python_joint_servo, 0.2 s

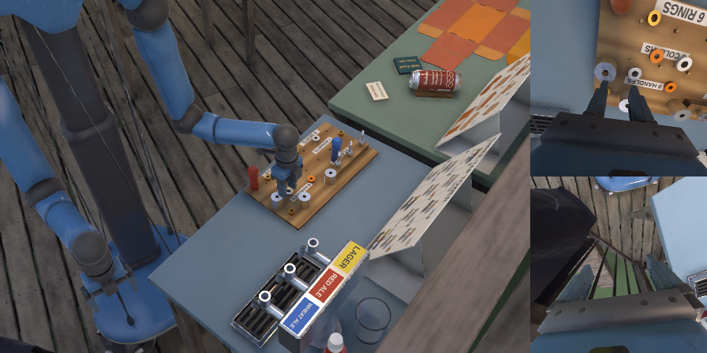R joints -7 9 104 0 -113 7, 478 -165 150, 0 0 -100, 0 100 0, 94. L joints 35 3 99 1 -101 -19, 392 428 82, 2 0 -100, -27 96 -1, 37. Torso joints 833. Base. Camera 1244 -154 1341, -56 33 -76, 54 84 -4
right.servo_j([-0.127, 0.159, 1.812, 0.001, -1.970, 0.127])
right.gripper.move(0.094)
left.servo_j([0.606, 0.050, 1.731, 0.013, -1.764, -0.326])
left.gripper.move(0.037)
torso.move(0.833)
base.move(0.000, 0.000, 0.000)

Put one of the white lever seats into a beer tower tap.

right.servo_j([-0.126, 0.160, 1.810, 0.000, -1.970, 0.126])
left.servo_j([0.674, 0.041, 1.707, -0.002, -1.753, -0.398])
